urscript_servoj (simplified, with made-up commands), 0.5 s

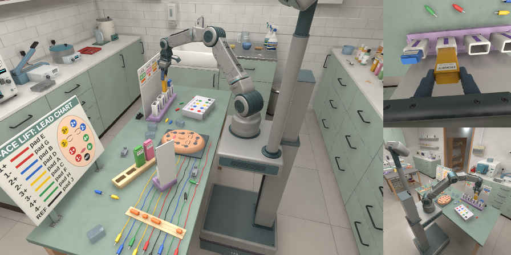R joints 43 43 20 70 -11 60 -25, 629 -322 220, 18 -1 -98, -1 100 -1, 45. Torso joints 563. Base. Camera 61 1022 831, 22 -78 -58, -96 -27 -1
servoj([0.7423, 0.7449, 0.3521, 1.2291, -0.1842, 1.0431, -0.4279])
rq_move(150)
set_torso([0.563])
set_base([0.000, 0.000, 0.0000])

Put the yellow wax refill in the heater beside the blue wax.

servoj([0.7367, 0.8090, 0.3303, 1.2969, -0.1967, 0.9113, -0.4252])
rq_move(173)
set_base([0.000, 0.000, -0.0003])
